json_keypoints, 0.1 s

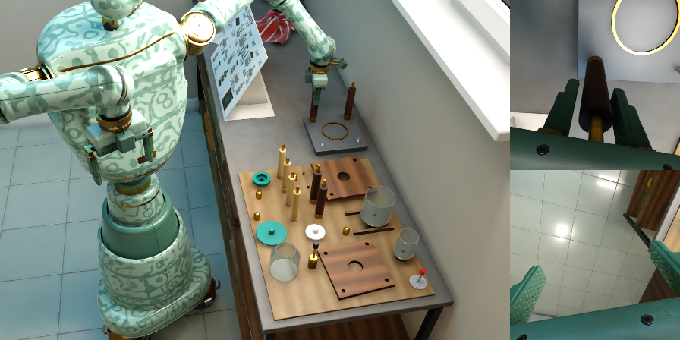R 430 -181 489, 1 0 -100, 0 100 0, 110. L 156 664 131, 0 0 -100, 81 -59 0, 34. Base. Camera 1249 -489 1314, -55 45 -70, 61 79 3
{"right": {"points": [429.4, -180.2, 609.1, 430.0, -245.6, 489.3, 429.9, -115.6, 488.9]}, "left": {"points": [155.8, 663.7, 251.0, 178.0, 647.7, 131.1, 134.3, 679.7, 131.0]}, "base": [0.0, 0.0, 0.000]}

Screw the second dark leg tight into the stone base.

{"right": {"points": [429.5, -180.0, 609.1, 430.2, -245.4, 489.3, 430.1, -115.4, 488.9]}, "left": {"points": [155.5, 664.2, 251.6, 182.4, 657.7, 131.7, 130.4, 672.8, 131.5]}, "base": [-0.1, 0.0, 0.000]}
